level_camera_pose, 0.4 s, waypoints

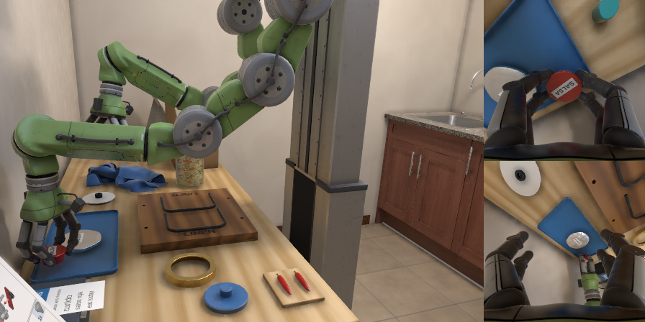R -374 263 993, -11 96 -26, 92 0 -40, 111, tips 18 -63 147, 18 63 146, -18 64 147, -18 -64 147. L -391 417 703, 0 100 0, -31 0 -95, 31, tips 19 23 145, 18 -23 145, -18 -25 146, -18 25 146. Base. Camera 460, 1 28 96, 100 -2 0
R406566498489596474592500460111t500500500i500500500m500500500r500500500 L402604426500600500469500405031t500500500i500500500m500500500r500500500 B500500500

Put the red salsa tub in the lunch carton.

R405590464498600494592500460111t500500499 L418573421481598511453501412016t500494498i500510497m500511497r500489497
